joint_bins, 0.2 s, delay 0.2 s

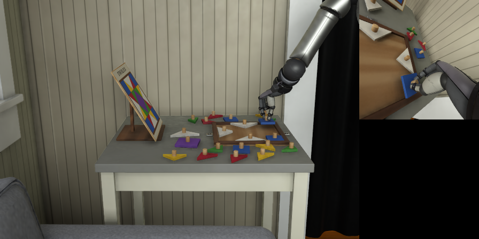R joints 159 16 -1 130 -105 -33 125, 444 -246 43, 0 0 -100, 77 -63 0, 2, tips 12 29 105, 13 49 106, 6 37 53, -9 35 48. Torso joints 605. Base. Camera 363 1117 406, 27 -93 -27, -96 -27 -2

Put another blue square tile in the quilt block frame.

125 125 130 126 136 124 131 0 128 128 128 128 128 128 128 128 128 128 128 128 128 128 128 128
